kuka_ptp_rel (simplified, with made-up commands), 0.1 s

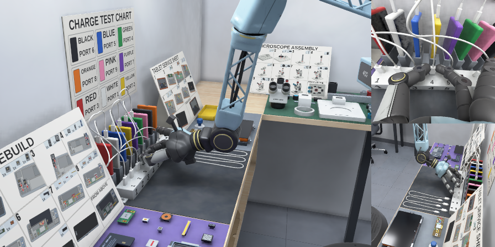R joints -26 68 -16 110 29 -56 99, 841 38 71, 88 -25 -40, -24 -97 7, 9, tips 0 -18 175, 30 122 160, 0 15 177, -30 126 155. Torso joints 597. Base. Camera 640 1054 574, 7 -93 -36, -100 -8 1

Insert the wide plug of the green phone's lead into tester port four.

PTP_REL {A1 0.04, A2 0.08, A3 0.01, A4 -0.08, A5 -0.02, A6 -0.01, A7 0.01}
GRIP(0.0)
